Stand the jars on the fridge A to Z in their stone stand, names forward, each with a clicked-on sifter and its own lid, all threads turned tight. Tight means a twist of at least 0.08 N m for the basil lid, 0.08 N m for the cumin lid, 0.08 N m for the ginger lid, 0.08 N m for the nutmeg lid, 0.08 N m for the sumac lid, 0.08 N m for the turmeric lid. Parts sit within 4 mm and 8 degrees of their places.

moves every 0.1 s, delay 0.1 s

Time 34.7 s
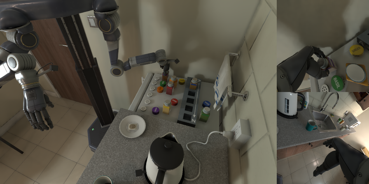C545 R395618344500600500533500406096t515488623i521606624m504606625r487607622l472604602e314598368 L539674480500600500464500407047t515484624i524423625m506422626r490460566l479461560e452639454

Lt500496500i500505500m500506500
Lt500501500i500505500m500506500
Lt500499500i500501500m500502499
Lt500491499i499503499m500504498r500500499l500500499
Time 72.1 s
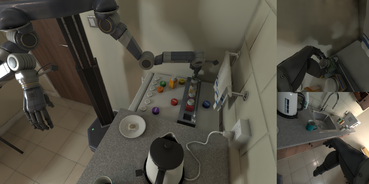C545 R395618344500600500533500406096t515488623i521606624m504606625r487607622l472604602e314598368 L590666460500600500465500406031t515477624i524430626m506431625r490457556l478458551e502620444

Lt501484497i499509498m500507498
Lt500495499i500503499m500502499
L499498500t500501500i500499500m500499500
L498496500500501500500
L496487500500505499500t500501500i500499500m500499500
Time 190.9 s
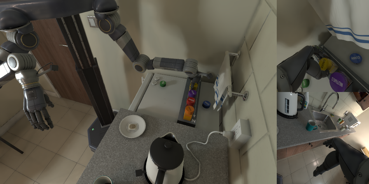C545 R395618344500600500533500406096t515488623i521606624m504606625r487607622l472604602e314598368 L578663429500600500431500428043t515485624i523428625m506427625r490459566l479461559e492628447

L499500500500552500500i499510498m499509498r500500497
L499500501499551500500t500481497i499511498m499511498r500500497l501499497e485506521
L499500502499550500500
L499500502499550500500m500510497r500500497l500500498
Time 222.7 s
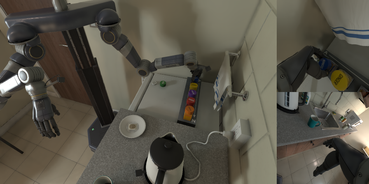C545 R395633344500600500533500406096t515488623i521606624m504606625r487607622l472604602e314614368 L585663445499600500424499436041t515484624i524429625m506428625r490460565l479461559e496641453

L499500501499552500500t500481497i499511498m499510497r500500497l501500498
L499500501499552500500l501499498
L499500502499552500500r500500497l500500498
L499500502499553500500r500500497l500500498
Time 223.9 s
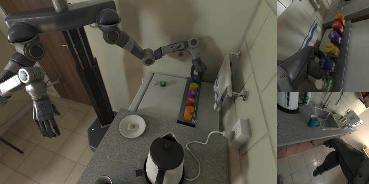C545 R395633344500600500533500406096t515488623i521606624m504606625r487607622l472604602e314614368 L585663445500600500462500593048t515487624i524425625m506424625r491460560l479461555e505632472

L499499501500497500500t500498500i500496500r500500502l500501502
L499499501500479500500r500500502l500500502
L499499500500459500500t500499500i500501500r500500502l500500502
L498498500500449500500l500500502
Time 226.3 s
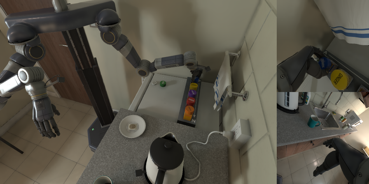C545 R395633344500600500533500406096t515488623i521606624m504606625r487607622l472604602e314614368 L585663444499600500423499437039t516481624i524426625m506426625r490460563l479461557e496642453

L499500501499552500500r500500497l500500498
L499500501499552500500i499509499r500499497l500500498
L499500502499552500500
L500500502499552500500t499481496r500499498l500499498
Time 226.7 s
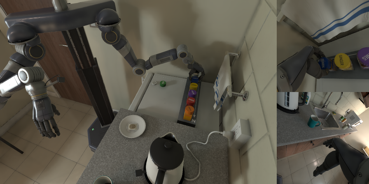C545 R395633344500600500533500406096t515488623i521606624m504606625r487607622l472604602e314614368 L584663444499600500401499510039t516481624i524426625m506427625r490460559l479461554e490644462

L500500502499553500500t499486498i499507499m500507499e522482521
L499500502499553500500t500495500i500502500m500502500r500501500l500500501
L499500502499549500500t500501500i500499500m500499500r500501501
L500499502499532500500t500502500i500498500m500498500r500500501
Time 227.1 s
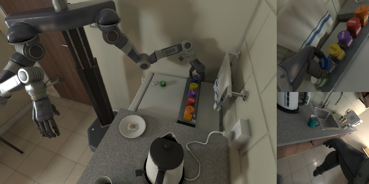C545 R395633344500600500533500406096t515488623i521606624m504606625r487607622l472604602e314614368 L584663444500600500437500577040t516482624i524426626m506426625r490459557l479460552e499638470

L500499501500510501500t500503500i500497500m500497500
L499499500500482501500t500504500i500496500m500496500
L498499500500459500500i500495500m500496500r500500503l500500502
L497498501500449500500t499502500i500497500r500500504l501501503
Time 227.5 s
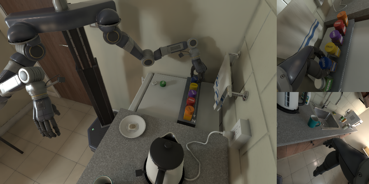C545 R396633344500600500533500406096t515488623i521606624m504606625r487607622l472604602e314614368 L585664445500600500450500587047t516485625i524422626m506423625r490459559l479460554e502634471

L498498500500448500500r500501503
L499499501500448500500r500501503l501501502
L500499501500448500500l500500502
L500499500500447500500r500500502e499503484
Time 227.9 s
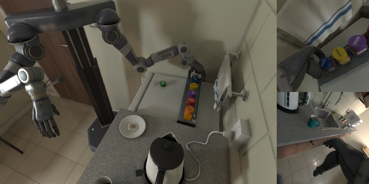C545 R395633344500600500533500406096t515488623i521606624m504606625r487607622l472604602e314614368 L584663445499600500404499528052t515487625i524420626m506420625r491460563l479462557e491644464

L500500500500447500500
L500499501501448500500r499500502l500500501
L500499501501448500500r499499501l500500501
L500499500501447500500r500499501
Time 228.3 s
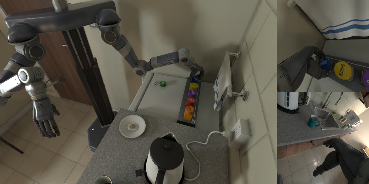C545 R395633344500600500533500406096t515488623i521606624m504606625r487607622l472604602e314614368 L585663445500600499412499452052t515487625i524420626m506420625r490461565l479461558e493643456

L499500500500447501500t500496500i500505500m501504500e533472476
L499499501500446501500t500495500m501505500
L499498501500448501500t500495500i500505500m500505500
L498498499501467500500t500501500i500506500m500505500
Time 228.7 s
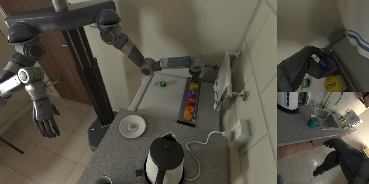C545 R395633344500600500533500406096t515488623i521606624m504606625r487607622l472604602e314614368 L585664445500600499473499404046t515485625i524423626m507423625r490460566l479461559e506632445

Li500506500m500502500
Li500506500m500500499
L498499501499500500500t501498500i499501500m500501500
Lt501489499i499503499m500504499r500500499
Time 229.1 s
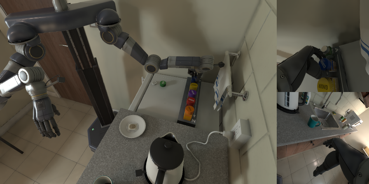C545 R395633344500600500533500406096t515488623i521606624m504606625r487607622l472604602e314614368 L585663444500600500502500400043t515486625i524429626m506426625r490460566l479461559e511625441

L499500501500504500500t501482497i499506498m500508498r500500497l501499498
L500500501500523500500t501481497i499509498m500509498
L499500501500544500500t500483497r500500497l501500497
L498500501500554500500i499510498m499509498r500500497l500500498
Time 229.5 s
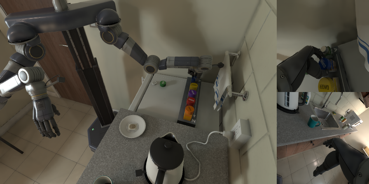C545 R395633343500600500533500406096t515488623i521606624m504606625r487607622l472604602e314614368 L585663444500600500488500401040t515483624i524429625m507427625r490460563l479461557e509629443

L498500501499556500500l500500498e467530529
L499501501499556500500r500500497l500500498
L499501501500556499500
L499501501500556499500r499500497l500499498
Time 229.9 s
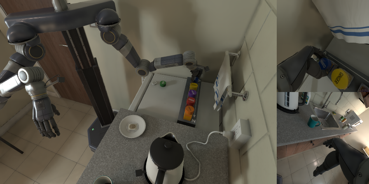C545 R395633344500600500533500406096t515488623i521606624m504606625r487607622l472604602e314614368 L585663445499600499420499441039t515483624i524429625m506428625r491460560l479461555e495642454

L499501501500555500500l500499498
L499501502500555500500r500499498l500499498e501498522
L499501502499556500500
L499501502499556500500
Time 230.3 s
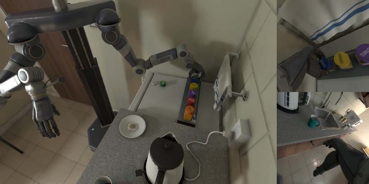C545 R395633343500600500533500406096t515488623i521606624m504606625r487607622l472604602e314614368 L585664444499600501402499519039t515483624i524429625m506428625r490460557l478460552e491644463

L499501502499554500500r499499499l500499499
L499500502499545500500
L499500502499533500500t495483497m501507498r500499499
L498500502499518500500t490484497r500498499
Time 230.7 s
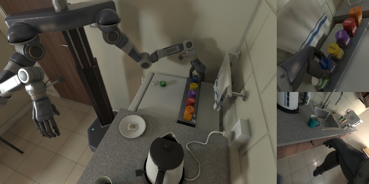C545 R395633344500600500533500406096t515488623i521606624m504606625r487607622l472604602e314614368 L585664444500600500442500581039t522483624i524428626m505429625r490458556l478459551e500637470

Lt487484497
L499500502500502500500t485485497
hold
Lt490489498i499508498m501505498
L499499502t496496500i500503500m500502500
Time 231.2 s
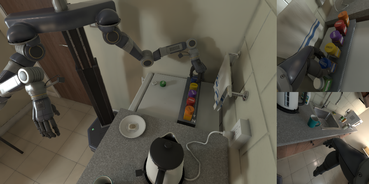C545 R395633344500600500533500406096t515488623i521606624m504606625r487607622l472604602e314614368 L584664444500600500454500589038t523482624i524428626m505428625r490457556l478458551e503634471

Lt500501500i500499500m500499500
L500498502t500502500i500498500m500498500
L499496502t499500500i500501500m500500499
L495488503500497500500t499501500i500500499m500499500
L490479504500492500500t500503500i500498500m500497500
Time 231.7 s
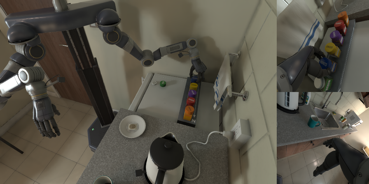C545 R395633344500600500533500406096t515488623i521606624m504606625r487607622l472604602e314614368 L584663445500600500455500589042t524484625i524426626m505426625r490457556l478458551e503634471

L477482508500481500500t500504500i500497500
L465489513500469500500t499501500i500497500
L456497516500462500500t496499500i500498500m501499500r500501502l500501501
L453502517500458501500t494498500m501499500r500502506l501502505
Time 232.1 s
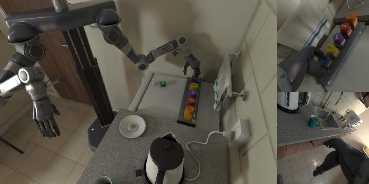C545 R395633344500600500533500406096t515488623i521606624m504606625r487607622l472604602e314614368 L574657449500600500427500568048t523486625i524423626m505423625r490457556l478458551e493641470

L452506518500456501500t494498500r500502504l500501504
L452507518500456500500t496499500r500502506l500501503
L452507518500456500500r500501505l501502503
L452507519500456501500t498500500l501501503
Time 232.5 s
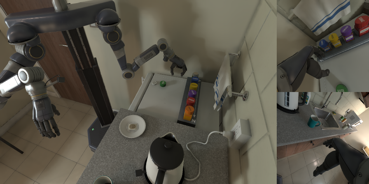C545 R395633344500600500533500406096t515488623i521606624m504606625r487607622l472604602e314614368 L553659456501600500401501510047t516484625i524422626m506422625r490460562l478461555e468653462

L452507519500456501500t499500500r500500502
L453508519500455501500r500500501l500500501
L453512519500455501500r500500501l500500501
L453519518501456501500l500500501
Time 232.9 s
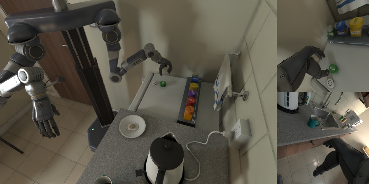C545 R395633344500600500533500406096t515488623i521606624m504606625r487607622l472604602e314614368 L533662464501600499416500446047t515484625i524422626m506422625r490460565l479462558e447654455

L460530515501463501500
L470540512501472501500
L482539507500484501500
L492529503500493501500
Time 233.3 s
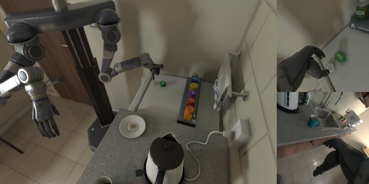C545 R395633344500600500533500406096t515488623i521606624m504606625r487607622l472604602e314614368 L517676470500600500451500413047t515484625i524422626m506422625r490460566l478461559e431651453

L498518502
L500509501
L500503501500500500500
hold
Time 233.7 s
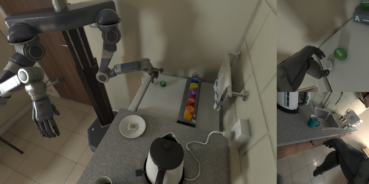C545 R395633344500600500533500406096t515488623i521606624m504606625r487607622l472604602e314614368 L516682471500600500455500411047t515484625i524422626m506422625r490460566l478461559e427649452

hold
L500500501
hold
L501501501
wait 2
L500509501
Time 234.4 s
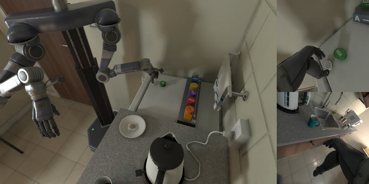C545 R395633344500600500533500406096t515488623i521606624m504606625r487607622l472604602e314614368 L516683471500600500455500411047t515484625i524422626m506422625r490460566l478461559e427649452

L500518501t500496500i500505500m500504500
L500519500t500495500i500506500m500505500
L500515500t500495500i500506500m500505500
L500509501t500495500i500506500m500505500
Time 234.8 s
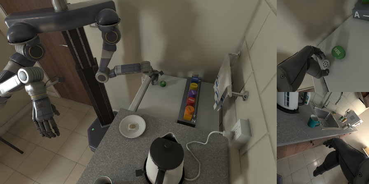C545 R395633344500600500533500406096t515488623i521606624m504606625r487607622l472604602e314614368 L517688471500600500455500411040t515482625i524426626m506426625r490460566l478461559e426649452

Li500506500m500505500
Lt500495500i499507500m500505500
Lt500499500i499507500m501500500
Lt500494499i499503499m500501499
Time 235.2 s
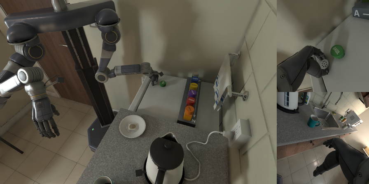C545 R395633343500600500533500406096t515488623i521606624m504606625r487607622l472604602e314614368 L517690471501600500455500411034t515481625i524431626m506431626r490460566l478461559e426649452

L499505500t501489498i499504498m500503499r500500497l501499498
L499503500t501488498m500504499l501499497
L502493500i499505499m500504499r500500497
L509481500500502500500i499506499r500500497l501500498
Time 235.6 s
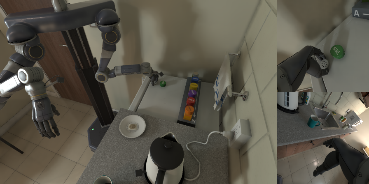C545 R395633343500600500533500406096t515488623i521606624m504606625r487607622l472604602e314614368 L517690470500600500454500411033t515479625i524432625m506431625r490460564l479461557e426649452

L525471498500506500500t500490498m500505499r500500497l500500498
L540467496500509500500
L551469495500511500500r500500497l500500498
L555473494500513500500
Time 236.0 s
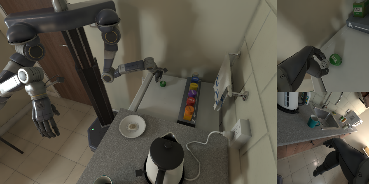C545 R395633344500600500533500406096t515488623i521606624m504606625r487607622l472604602e314614368 L527679469500600500448500415033t515479624i524432626m506431626r490460561l479460555e438653454

L556476494500513500500r500499497l500499498
L555477495500513500500e559495512
L555476495500513500500
L556476495500513500500r500499499l500499499
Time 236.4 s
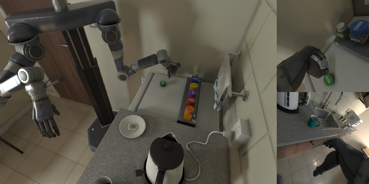C545 R395633344500600500533500406096t515488623i521606624m504606625r487607622l472604602e314614368 L551668466499600500432500426033t515479624i524432626m506431626r490459558l478460552e465653459

L556477493499513499500
L556479493499513499500
L552484494500512499500i500506499r499499499
L546490495500511499500e533479506
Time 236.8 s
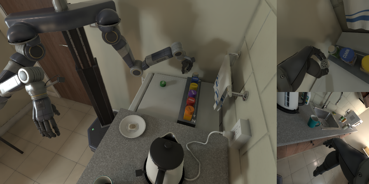C545 R395633344500600500533500406096t515488623i521606624m504606625r487607622l472604602e314614368 L576659463499600500419499441033t515479624i524432626m506431626r490458557l478459551e488646462

L531500497499508499500
L516507499499504499500
L505508500
L501504500
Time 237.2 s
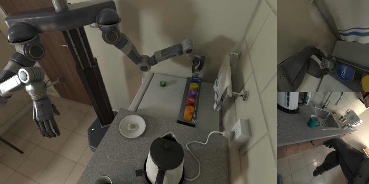C545 R395633344500600500533500406096t515488623i521606624m504606625r487607622l472604602e314614368 L590658461499600500413499451033t515479624i525432626m506431626r490458556l478459551e498639463

L499502501500500499500
hold
hold
hold
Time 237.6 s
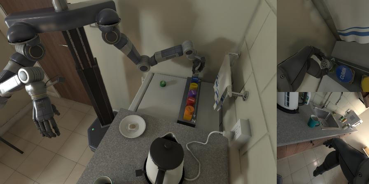C545 R395633344500600500533500406096t515488623i521606624m504606625r487607622l472604602e314614368 L591659461500600500413499451033t515479624i525432626m506431626r490458556l478459551e498639463

hold
hold
L497498500
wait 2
Lt502490498m500505498
hold
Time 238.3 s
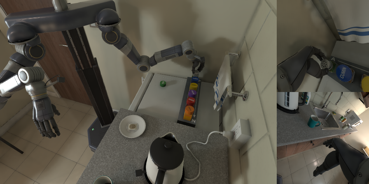C545 R395633344500600500533500406096t515488623i521606624m504606625r487607622l472604602e314614368 L590659461500600500413499451033t515479624i525432626m506431626r490458556l478459551e497640463

hold
L499501500
L500503499
L500505500
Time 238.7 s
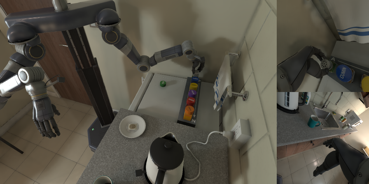C545 R395633344500600500533500406096t515488623i521606624m504606625r487607622l472604602e314614368 L591659461500600500413500451033t516480624i525432626m506431625r490458556l478459551e497640463

L499506501
L499505501
L499504501
hold
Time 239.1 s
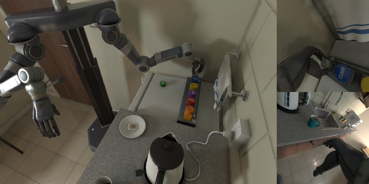C545 R395633344500600500533500406096t515488623i521606624m504606625r487607622l472604602e314614368 L591662460500600500413499451033t516480624i525432626m506431625r490458556l478459551e497640463

L499501500t500492499i499504499m500503499
L499500500t500497500i500501500m500501500
L499499500t500501500i500499500m500499500
Lt500502500i500498500m500498500
Lt500503500i500497500m500497500
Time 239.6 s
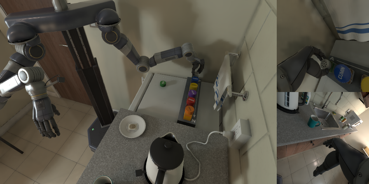C545 R395633344500600500533500406096t515488623i521606624m504606625r487607622l472604602e314614368 L591662460500600500413500451034t516481625i525431626m506431625r490458556l478459551e496640463

Lt500504500i500496500m500496500
Lt500503500i500493500m500495500r500500503l500501502
Lt499500500r500501504l501502505
L499497501i499497499r500500505l500501504
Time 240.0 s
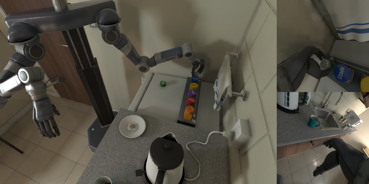C545 R395633344500600500533500406096t515488623i521606624m504606625r487607622l472604602e314614368 L591663460500600500413499451043t516484625i525426626m506426625r490458557l478459552e496640463

L499493501r500500504
L497489500t500499500r500500503l500500502
L492490498
L487494495r500500502l501500502
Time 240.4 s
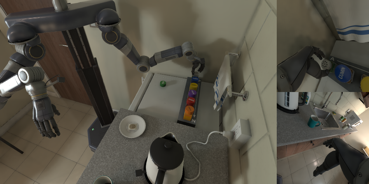C545 R395633344500600500533500406096t515488623i521606624m504606625r487607622l472604602e314614368 L591660460500600500413500451044t515483625i524423625m506424625r490458562l478460556e497640463

L484499493l501500502
L485502493
L491505496r500501501
L496509499l500501501
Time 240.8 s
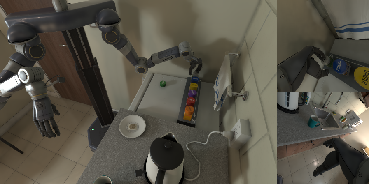C545 R395633344500600500533500406096t515488623i521606624m504606625r487607622l472604602e314614368 L585659457500600500413500451044t515483625i524423625m506424625r490458564l479460559e493643462

L499512501500500500500r500501501
L498517501
L498522500i500499501m500498501
L498525500m500498502
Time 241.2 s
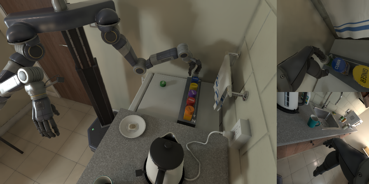C545 R395633344500600500533500406096t515488623i521606624m504606625r487607622l472604602e314614368 L585660457503600500413503452043t515483625i523425624m506425624r490459566l478461560e491644462

hold
Lm500497503
Li501498502
Lm500496503
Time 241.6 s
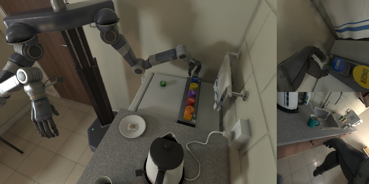C545 R394633343500600500533500406096t515488623i521606624m504606625r487607622l472604602e314614368 L585661457506600501413506451042t515483625i523425625m506426624r490459566l478461560e490644461

L497520500i501497502m500495503
L498508500i501496502m500494503
L496497501498499507500t500505500i501491501m500489502
L491490502498497505500i501491500m500489501e505497503
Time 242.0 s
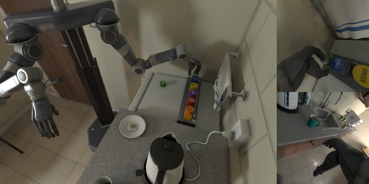C545 R394633343500600500533500406096t515488623i521606624m504606625r487607622l472604602e314614368 L584660457504600501413504451044t515483625i523424626m506424626r490459566l478461560e491644461

L481488505499494502500m500491500
L462496508500488501500i500500499m500501499
L446507509500483500500i499503499m500504499
L441515508500481500500m500504499
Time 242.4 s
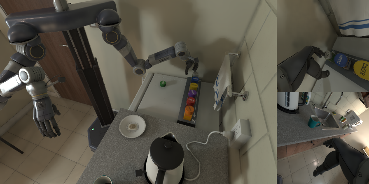C545 R396633344500600500533500406096t515488623i521606624m504606625r487607622l472604602e314614368 L576658459500600500418500443058t515488625i524416626m506414626r490459566l478461560e488646462

L442520508500481501500
L444523509500481501500
L447525509500482501500
L452526508500484500500
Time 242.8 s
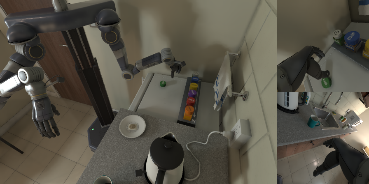C545 R395633343500600500533500406096t515488623i521606624m504606625r487607622l472604602e314614368 L551666462500600500437500422055t515488625i524418625m506417625r490459566l478461560e467653458

L461524507500487500500
L475520505500492501500
L488515502500496501500
L495510501
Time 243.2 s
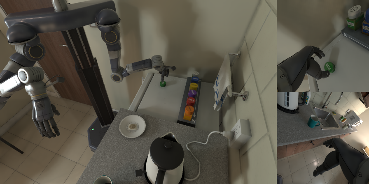C545 R395633344500600500533500406096t515488623i521606624m504606625r487607622l472604602e314614368 L534676465500600500453500412055t515488625i524418625m506418625r490459566l478461560e450654457

L499505501
hold
L500500501
hold
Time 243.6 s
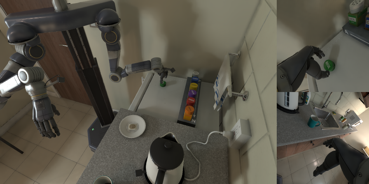C545 R395633344500600500533500406096t515488623i521606624m504606625r487607622l472604602e314614368 L533678465500600500454500411055t515488625i524418625m506418625r490459566l478461560e448654456

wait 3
L500500501
L501500501
hold
hold
L499511501
